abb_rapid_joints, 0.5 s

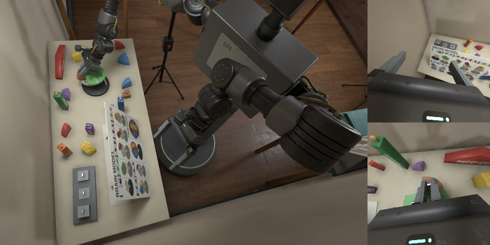R joints 55 78 -110 99 3 -33 -72, 455 -589 927, 61 -21 -76, -32 -95 0, 11. L joints 129 5 -102 127 -83 -13 5, 512 59 1331, 71 -1 -71, -32 -89 -31, 110. Torso joints 918. Base. Camera 690 130 1955, -41 -15 -90, -70 68 21
T_ROB_R: MoveAbsJ [55.4,77.5,-110.3,98.6,2.6,-32.6,-72.2], vmax, fine, tool0;
T_ROB_R: g_MoveTo 10.8;
T_ROB_L: MoveAbsJ [128.8,4.7,-102.2,126.8,-83.3,-12.9,5.4], vmax, fine, tool0;
T_ROB_L: g_MoveTo 110.0;
Set_torso [918.4];
Set_base [0.0,0.0,0.0];

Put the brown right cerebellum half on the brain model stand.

T_ROB_R: MoveAbsJ [56.6,79.8,-109.4,101.7,0.6,-33.5,-72.4], vmax, fine, tool0;
T_ROB_R: g_MoveTo 26.8;
T_ROB_L: MoveAbsJ [128.8,4.7,-102.2,126.9,-83.3,-12.8,5.4], vmax, fine, tool0;
